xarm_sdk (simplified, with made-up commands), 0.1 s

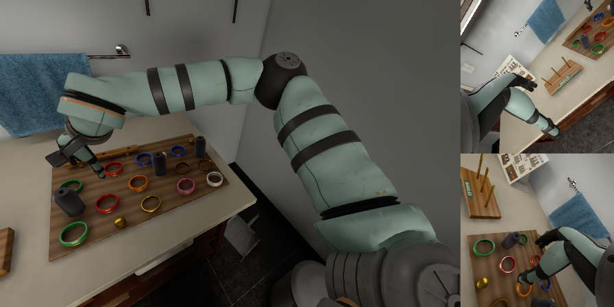R 567 5 195, -1 0 -100, 87 49 -1, 66, tips 13 -1 105, 18 78 106, 3 78 105. L 337 401 305, 0 0 -100, -100 0 0, 81, tips 13 10 103, 18 -89 104, 3 -90 105. Base. Head -37 31. Camera 189 -52 520, 55 -51 -66, -58 -80 14
right.set_servo_cartesian([566.7, 4.6, 195.1, -179.6, -0.2, 119.5])
right.set_gripper_position(696)
right.move_thumb(12.9, -0.7, 104.5)
right.move_index(17.7, 77.6, 105.6)
right.move_middle(3.5, 78.3, 105.3)
left.set_servo_cartesian([337.3, 401.4, 305.5, 179.7, -0.2, -89.9])
left.set_gripper_position(850)
left.move_thumb(12.8, 10.3, 103.3)
left.move_index(17.8, -89.1, 104.3)
left.move_middle(3.4, -89.5, 105.2)
base.move(0.0, 0.0, 0.0)
head.move(-36.8, 31.0)

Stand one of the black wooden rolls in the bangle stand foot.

right.set_servo_cartesian([589.6, 36.1, 163.1, -180.1, 0.1, 119.1])
right.set_gripper_position(568)
right.move_thumb(13.4, 13.0, 105.0)
right.move_index(17.7, 69.0, 105.6)
right.move_middle(3.5, 73.1, 105.3)
left.set_servo_cartesian([337.1, 401.2, 305.4, 179.7, -0.2, -89.9])
head.move(-36.7, 31.0)
